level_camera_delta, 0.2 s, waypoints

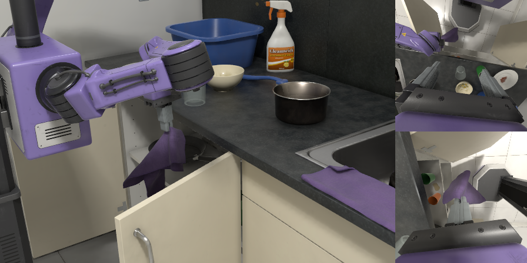R -109 536 1331, 7 100 0, -76 5 -65, 3. L -181 189 1455, 0 100 0, -53 0 85, 94. Camera 941, -2 39 92, 100 4 0

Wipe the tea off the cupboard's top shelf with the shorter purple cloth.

R486560520500474491497 L500500500
